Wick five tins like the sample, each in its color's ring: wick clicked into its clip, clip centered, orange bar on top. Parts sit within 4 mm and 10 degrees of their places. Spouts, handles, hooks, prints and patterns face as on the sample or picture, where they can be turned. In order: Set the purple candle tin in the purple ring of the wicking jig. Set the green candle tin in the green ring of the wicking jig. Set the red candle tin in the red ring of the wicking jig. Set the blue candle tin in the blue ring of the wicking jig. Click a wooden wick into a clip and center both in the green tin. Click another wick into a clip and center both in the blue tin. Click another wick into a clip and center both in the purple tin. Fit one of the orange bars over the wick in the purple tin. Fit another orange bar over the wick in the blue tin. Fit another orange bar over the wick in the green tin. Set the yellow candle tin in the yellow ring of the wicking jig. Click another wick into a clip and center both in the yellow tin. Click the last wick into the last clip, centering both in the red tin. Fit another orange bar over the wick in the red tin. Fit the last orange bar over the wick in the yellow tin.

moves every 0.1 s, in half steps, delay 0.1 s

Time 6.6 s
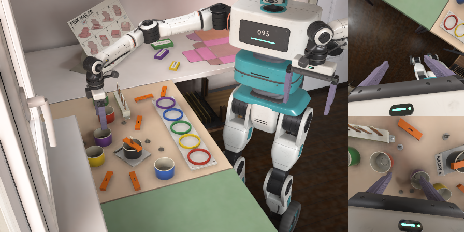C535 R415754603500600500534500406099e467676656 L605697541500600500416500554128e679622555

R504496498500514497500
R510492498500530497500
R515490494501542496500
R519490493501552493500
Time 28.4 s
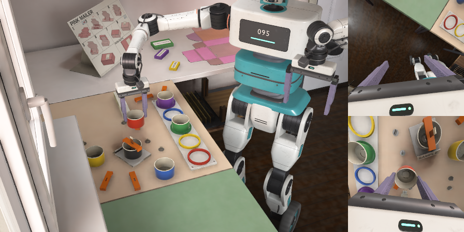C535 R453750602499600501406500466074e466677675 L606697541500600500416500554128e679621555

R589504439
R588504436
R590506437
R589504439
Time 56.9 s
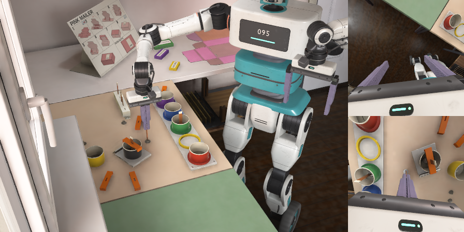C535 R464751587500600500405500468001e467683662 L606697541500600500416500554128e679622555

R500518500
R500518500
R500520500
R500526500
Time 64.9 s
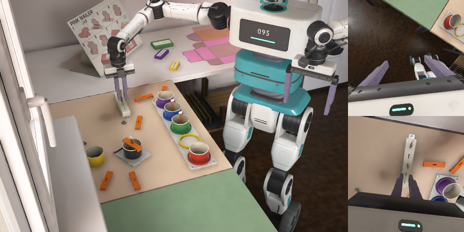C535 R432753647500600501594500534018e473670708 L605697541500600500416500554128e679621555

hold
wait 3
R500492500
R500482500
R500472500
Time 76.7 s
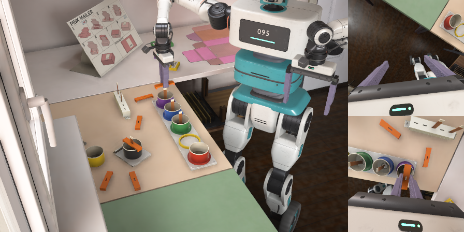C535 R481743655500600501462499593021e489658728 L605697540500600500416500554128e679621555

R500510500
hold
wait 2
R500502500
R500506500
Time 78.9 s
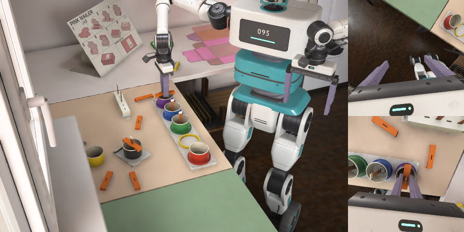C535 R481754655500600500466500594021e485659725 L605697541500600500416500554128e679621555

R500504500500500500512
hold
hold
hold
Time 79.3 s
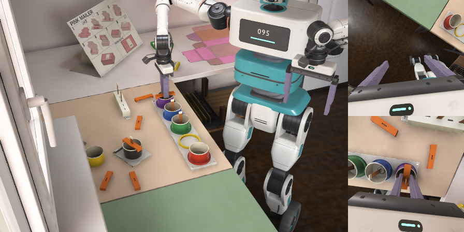C535 R481755655500600500466500594033e485659725 L605697541500600500416500554128e679621555

hold
hold
R500488500
R500474500
R500462500
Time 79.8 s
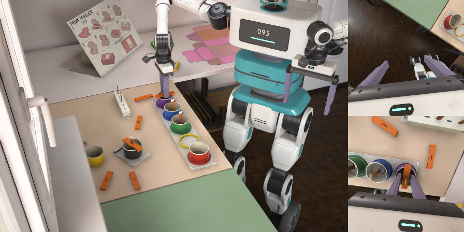C535 R481753655500600500466500594033e485659725 L605697541500600500416500554128e679621555

R497452500
R486442507500498500500e520500520
R473442516501496498505
R451474527501494498500
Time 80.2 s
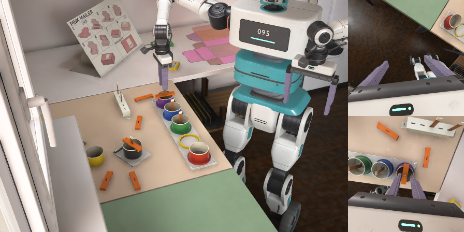C535 R479742656500600500465500594033e489658728 L606697541500600500416500554128e679621555

R432514537500494500500
R424544540500494500500
R425560542502494501500
R435570537502492501500
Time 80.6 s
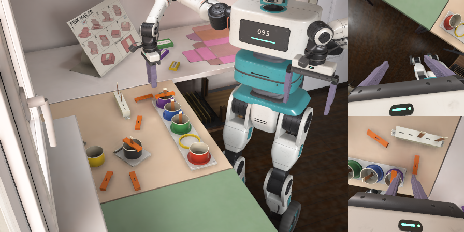C535 R464746664501600500461500592038e492656730 L606697541500600500416500554128e679622555

R447574529
R467562517499496502500
R485544508499496502500
R495524503
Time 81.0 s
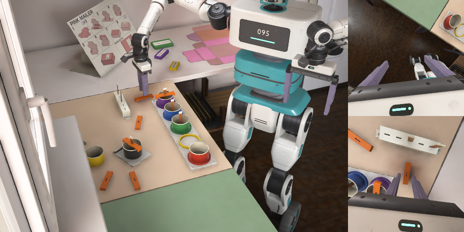C535 R455760669501600500457501590038e488658727 L605697541500600500416500554128e679622555

R497510500
hold
hold
hold
R502512501
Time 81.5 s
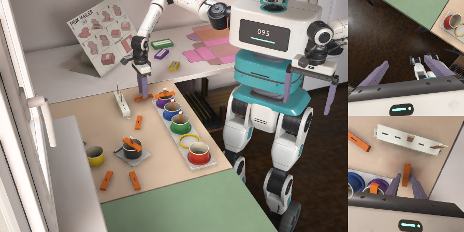C535 R454763669500600500456500590038e487658726 L605697541500600500416500554128e679622555

R502522501
R501524498
R500520500
R500512500
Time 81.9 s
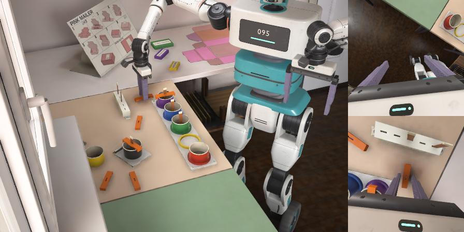C535 R454766669500600500456500590038e486659725 L605697541500600500416500554128e679622555

hold
hold
R500500500500500500474
hold
R500502500
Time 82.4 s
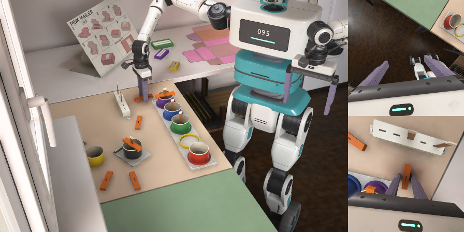C535 R455768669500600500456500590038e485659725 L606697541500600500416500554128e679622555

hold
hold
hold
R501476498
R501450493500502500500e516498516
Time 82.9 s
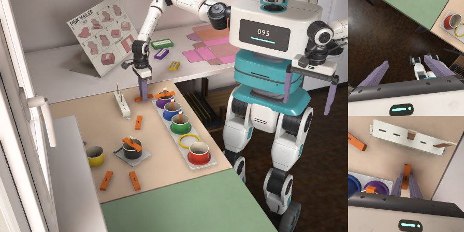C535 R454768669500600500456500590021e485659725 L606697541500600500416500554128e679622555

R505424478500504500500
R514410459500504500500
R522416440501504498500
R532432422501506498500
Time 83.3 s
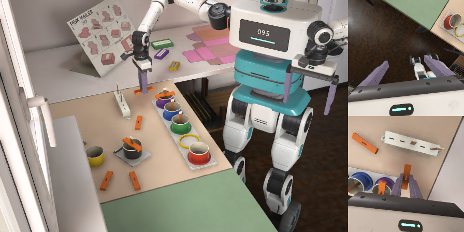C535 R456753665500600499458500591021e488659727 L606697541500600500416500554128e679622555

R547454414
R559470411500504500500
R574482416500504500500
R583492424500504500500
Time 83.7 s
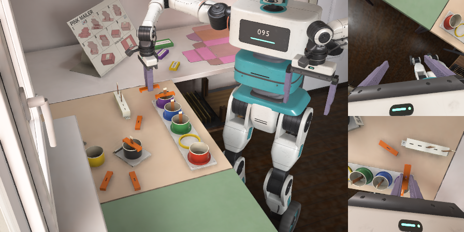C535 R466741647500600500462500592021e481663719 L605697541500600500416500554128e679622555

R589500439498506499500
R588508451
R568516469500504497500
R541522482
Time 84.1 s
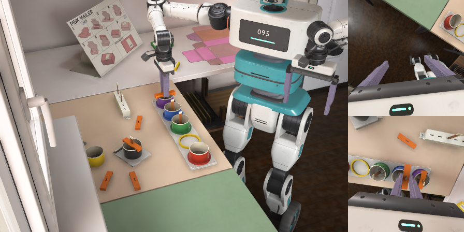C535 R484741633500600500465500594021e473670707 L606697541500600500416500554128e679622555

R519518493
hold
R500502500
R500502500
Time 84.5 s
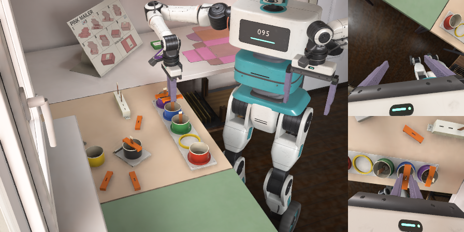C535 R490744630500600500466500594021e471672703 L605697541500600500416500554128e679622555

hold
hold
hold
R500504500
R500510500
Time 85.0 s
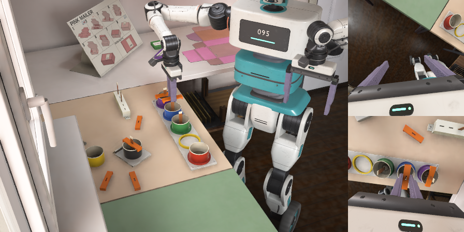C535 R490745630500600500466500594021e471673703 L606697541500600500416500554128e679622555

R500512500
R500510500
R498510499
R500512500
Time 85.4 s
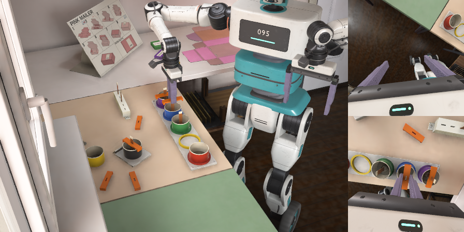C535 R490747630500600500466500594021e471673702 L606697541500600500416500554128e679622555

R500512500
R500510500e499496502
R500510500e498494499
R499510502
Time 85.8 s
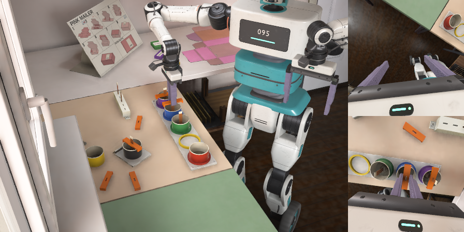C535 R490750630501600500466500594021e471673702 L605697541500600500416500554128e679622555

R500512500
R500512500
R500512500
R500510500
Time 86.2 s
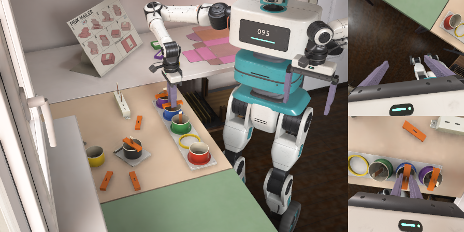C535 R490752630501600500466500594021e471673702 L605697541500600500416500554128e679621555

R500510500
R500512500
R500510500
R500506500499500502512
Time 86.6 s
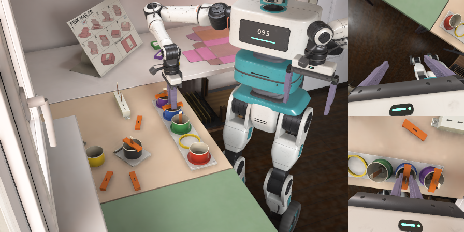C535 R490755630501600500466500594021e471674702 L606697541500600500416500554128e679621555

hold
R500500500
hold
hold
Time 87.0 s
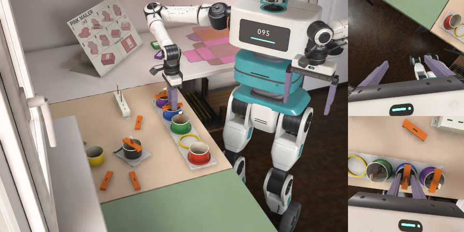C535 R490755630500600500466500594033e471674702 L606697541500600500416500554128e679621555

hold
R500488500
R500474500
R500460500
R497454500500496500500
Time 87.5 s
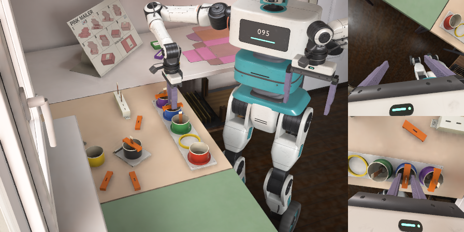C535 R490752630500600500466500594033e471673702 L605697541500600500416500554128e679621555

R481452494501480498500
R462458489501460498505
R440480481500448500500
R426506476500442500500
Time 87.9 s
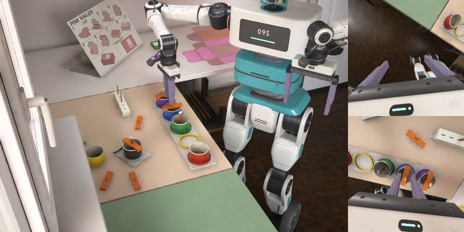C535 R486742629500600500452500588033e471671703 L606697541500600500416500554128e679621555

R417524474500440500500
R417534474499438502500
R421540475499438502500
R424546478500438503500
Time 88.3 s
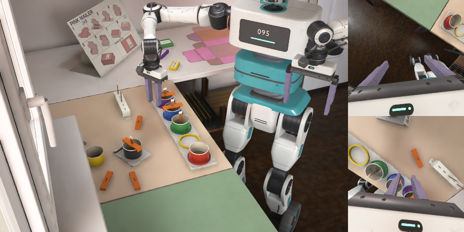C535 R469746624501600500419501558038e470673699 L605697541500600500416500554128e679621555

R433554480500440503500
R446558483499446502500
R467550490499458502500
R485536496499472502500
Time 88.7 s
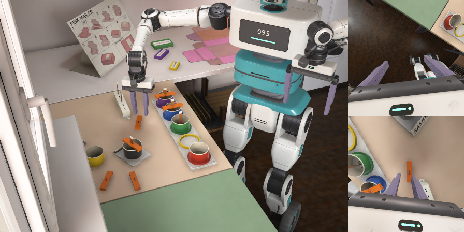C535 R454757619501600501402501518038e468678692 L605697541500600500416500554128e679622555

R496520499499486502500
R498508499
hold
hold
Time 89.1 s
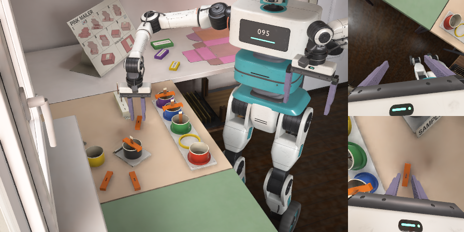C535 R452763619500600500400500505038e468680690 L606697541500600500416500554128e679622555

hold
R500512500e498496496
R499522502
R498522499
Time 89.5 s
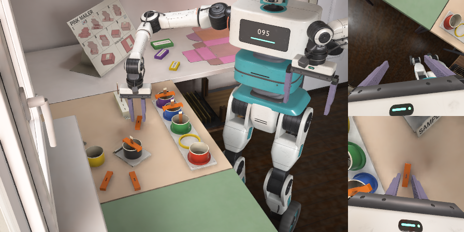C535 R452764619500600500400500505038e468679690 L606697541500600500416500554128e679622555

R500520500
R500512500
hold
R500500500
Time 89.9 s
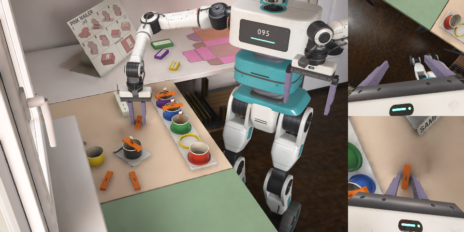C535 R452768619500600500400500505038e468680689 L606697541500600500416500554128e679622555

R500500500500500500474
hold
R500502500
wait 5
R504482498500510500500
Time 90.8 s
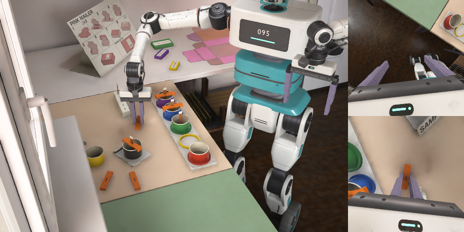C535 R452768619500600500400500505021e468680689 L606697541500600500416500554128e679622555

R510460498500524500500
R526438494500538500500
R547428488500546500500
R564432483500552500500
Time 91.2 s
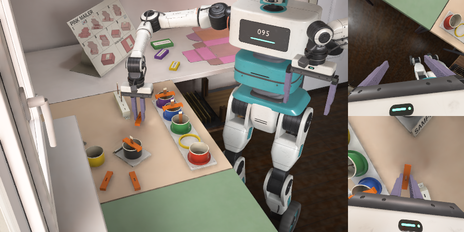C535 R455760618500600500402500521021e468678691 L605697541500600500416500554128e679622555

R576442481501554498500
R585452477501554498500
R587458477501554498500
R590466477501554498500
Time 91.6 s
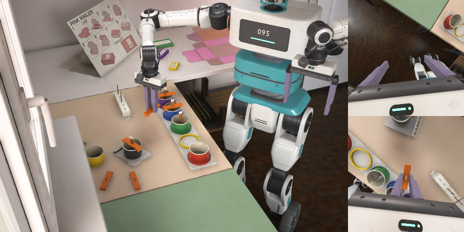C535 R471747614499600500418500558021e467677689 L605697541500600500416500554128e679622555

R592472475500556500500
R589484476500554500500e494508451
R581498479500548497500e497506451
R554514486500536497500
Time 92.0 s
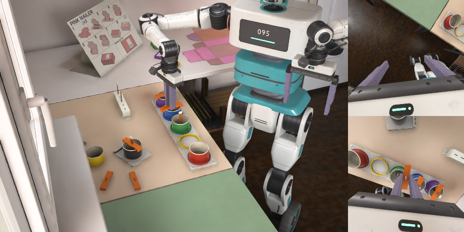C535 R491741609499600500448499585021e466678679 L606697541500600500416500554128e679621555

R528524492498526499500
R511520499
R503508500500504500500
R500502500
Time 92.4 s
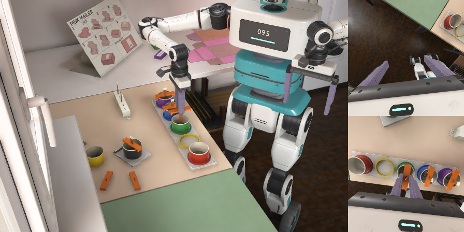C535 R499744607500600500466500594021e466680674 L605697541500600500416500554128e679622555

hold
hold
hold
R500506500
R500510500
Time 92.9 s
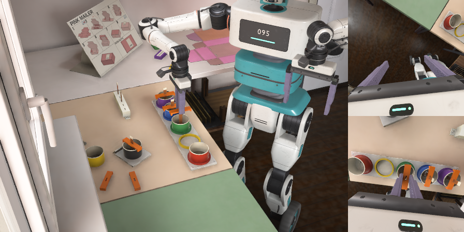C535 R499745607500600500466500594021e466681674 L606697541500600500416500554128e679622555

R500512500
R500510500
R500510500
R500512500
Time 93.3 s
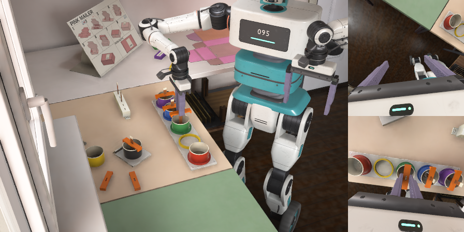C535 R499747607500600500466500594021e466681674 L605697541500600500416500554128e679622555

R500512500
R500512500
R500512500
R498510499
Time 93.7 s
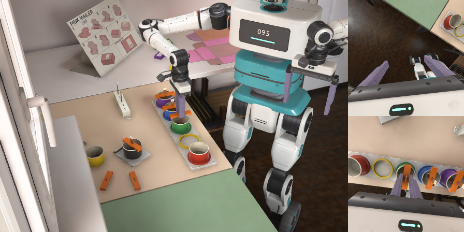C535 R499750607500600500466500594021e466682674 L606697541500600500416500554128e679622555

R498510499
R500512500
R500512500
R500512500
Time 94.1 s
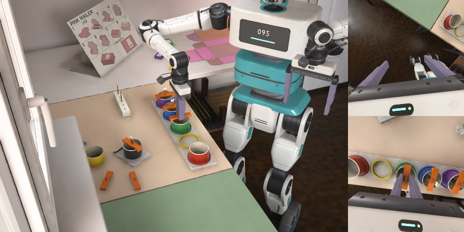C535 R499752607500600500466500594021e467683674 L605697541500600500416500554128e679622555

R500510500
R500510500
R500510500
R500506500500500500512
